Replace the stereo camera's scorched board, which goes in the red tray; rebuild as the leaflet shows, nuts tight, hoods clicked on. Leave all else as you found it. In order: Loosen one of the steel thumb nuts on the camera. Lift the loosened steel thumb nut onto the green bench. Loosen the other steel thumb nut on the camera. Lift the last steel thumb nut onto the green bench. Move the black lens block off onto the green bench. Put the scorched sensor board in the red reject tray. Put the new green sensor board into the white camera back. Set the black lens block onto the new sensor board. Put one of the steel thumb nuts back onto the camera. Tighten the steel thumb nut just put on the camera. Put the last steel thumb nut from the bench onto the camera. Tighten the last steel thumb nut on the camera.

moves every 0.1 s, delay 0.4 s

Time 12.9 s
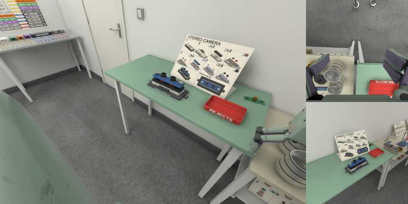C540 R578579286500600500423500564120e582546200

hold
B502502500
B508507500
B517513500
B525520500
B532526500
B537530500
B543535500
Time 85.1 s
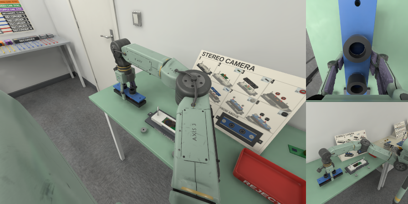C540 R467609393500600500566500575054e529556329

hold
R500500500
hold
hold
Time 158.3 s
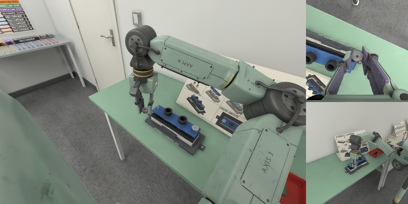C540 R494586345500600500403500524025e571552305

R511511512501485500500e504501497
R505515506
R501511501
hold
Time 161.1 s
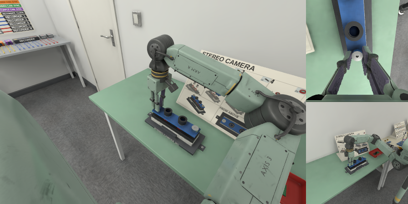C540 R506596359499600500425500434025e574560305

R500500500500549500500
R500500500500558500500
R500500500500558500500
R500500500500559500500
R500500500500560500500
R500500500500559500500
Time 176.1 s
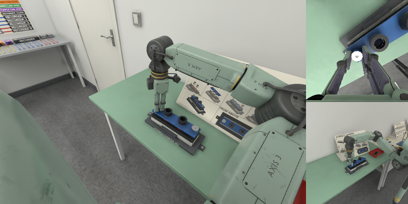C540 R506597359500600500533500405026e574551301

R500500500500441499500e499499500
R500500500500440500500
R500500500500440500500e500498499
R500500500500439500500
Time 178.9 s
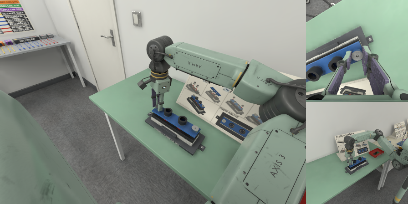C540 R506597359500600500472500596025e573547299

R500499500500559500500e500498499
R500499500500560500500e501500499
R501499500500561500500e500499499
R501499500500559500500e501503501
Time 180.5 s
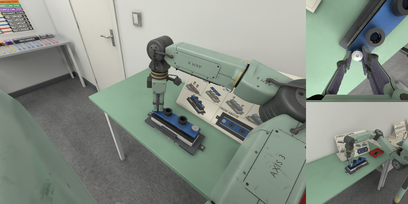C540 R506597359499600500484500401025e573547299

R500499499499475499507
R500499499499450499500e503519509
R500500499500441500500
R500501500500440500500
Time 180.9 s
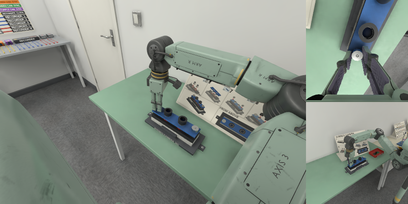C540 R506597359499600501464500407025e573544298

R500500500500439500500
R500500500500440500500
R500500500500442500500e500506503
R500501500500440499500
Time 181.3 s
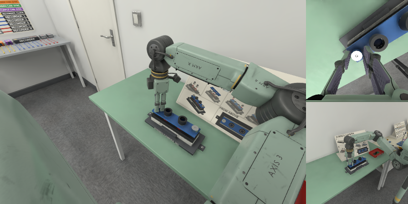C540 R506597359500600500533500405032e574550300

R500500500500440500500e500497499
R500500500500441500500
R500499500500440500500e500500500
R499501500500440500500e500499499
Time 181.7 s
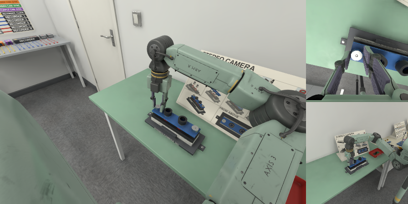C540 R506597359500600500594500467032e574556303

R500500500500441500500e500498499
R500500500500441500500e500498499
R500500500500440500500e500502501
R500500500500441500500e500498499
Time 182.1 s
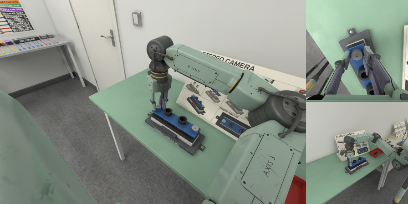C540 R506597359500600500585500553032e574556303

R500500500500440500500
R500500500500440500500e500498499
R500500500500440500500
R500499500500439500500e500498499
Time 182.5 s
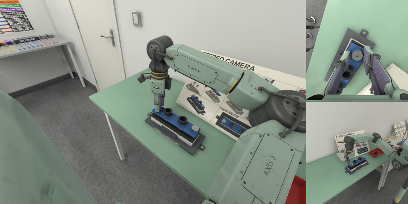C540 R506597359500600500501500600032e574556303

R500500500500440500500e500498499
R500500500500440500500e500500500
R500501500500441500500e500499500
R500500500500449500485
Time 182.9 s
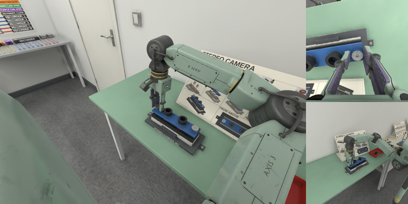C540 R506597359500600500430500571032e574556303

R500500500500489500500
R500500500500534500500
R500500500500556500500
R500500500500560500500
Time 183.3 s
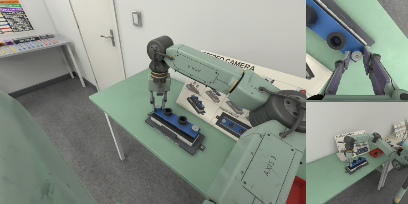C540 R506597359500600500400500491032e574556303

R500500500500560500500e496477491
R500500500500561500500e498488495
R500500500500559500500e499497499
R500500500500559500500e500503502
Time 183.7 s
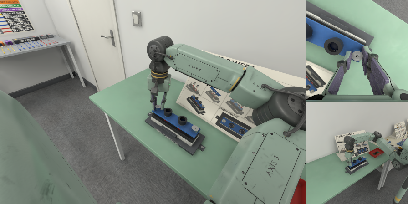C540 R506597359500600500407500537025e574553302

R500500500500560500500e500499500
R501500500500559500500e500501500
R501500500500560500500e499498499
R501500500500559500500e500500500
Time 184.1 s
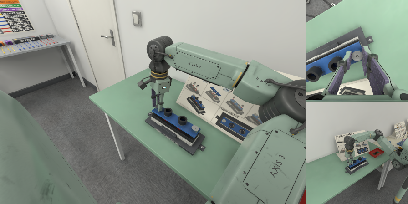C540 R506597359500600500472500596024e573547299

R501500500500561500500e500497499
R501500500500561500500e500501501
R501500500500561500500e501503501
R501500499500561500500e501502500
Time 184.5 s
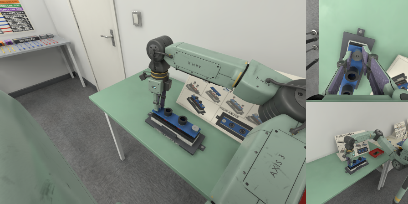C540 R506597359500600500556500583024e573547299

R501500499500560500500e501500499
R501500499500559500500e501500499
R501500499500560500500e500499499
R501500499500559501500e501500499
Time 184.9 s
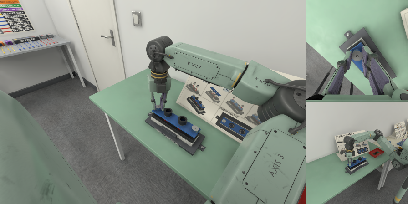C540 R506597359500600500600500506024e573548300

R501500499500560501500e501500499
R500500499500561500500e501500499
R500500499500560500500
R500500499500555500500
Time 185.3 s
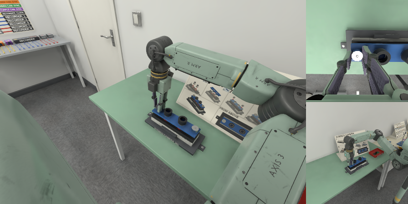C540 R506597359500600500567500426024e573547300

R500500499500535500500
R500500499500512500500e500498498
hold
hold
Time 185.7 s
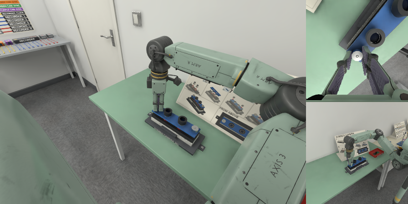C540 R506597359500600500484500401024e573546299

R499499499500508500500
R499499500500513500500
R499500500500510501500
hold
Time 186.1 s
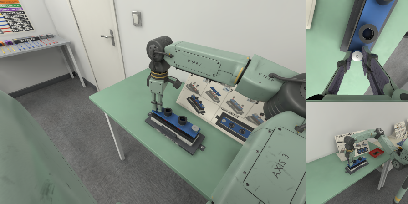C540 R506597359500600500465500406024e572543297

hold
R499499500500501500510
R499499500500501500509
hold
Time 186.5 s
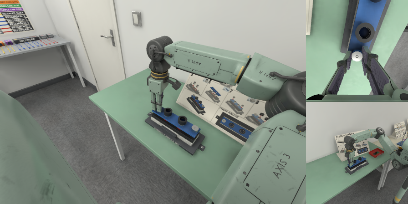C540 R506597359500600500454500411024e572541297

hold
hold
hold
hold
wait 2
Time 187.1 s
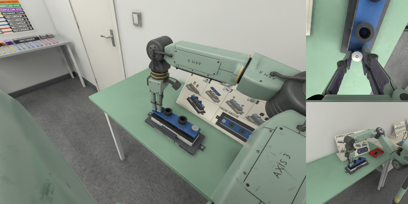C540 R506597359500600500454500411024e572541297

hold
hold
R500501500
hold
R500501500
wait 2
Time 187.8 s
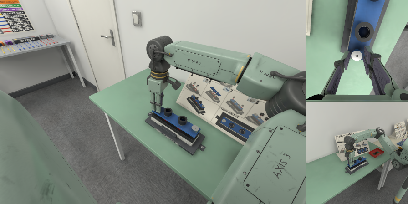C540 R506597359500600500453500412033e572541297

hold
R500494500
R500485500500499500500
R501473498500493500500
R501465495500486500540
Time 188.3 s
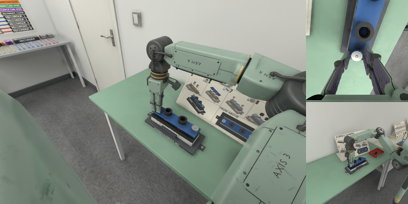C540 R506597359500600500453500412033e572541297

R501468485500478500540e503497495
R501475474499472500540e509502492
R502483465499468500540e513506488
R502489462500469500540e515508487
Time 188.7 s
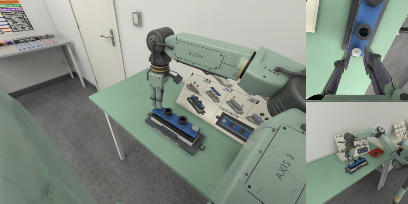C540 R506589358500600500460500408033e571539296

R501494470500477500536e511507491
R500497481499485500500
R500499490499492500500
hold
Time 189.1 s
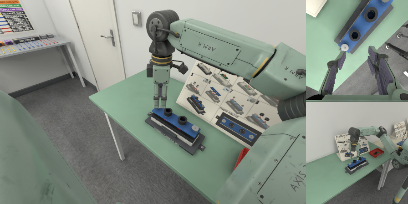C540 R507579346500600500502500400059e574539292

hold
hold
hold
hold
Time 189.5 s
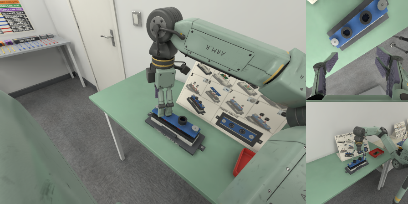C540 R507577339500600500521501402090e578541289

hold
hold
hold
hold
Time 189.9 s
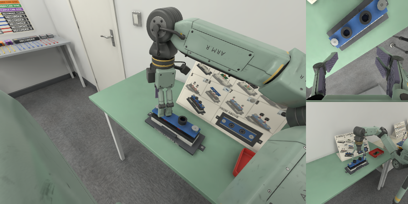C540 R507577339500600500521500402090e578541289

hold
hold
hold
hold
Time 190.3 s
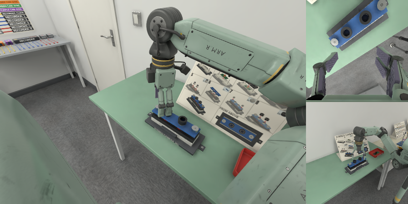C540 R507577339500600500521500402090e578541289

done
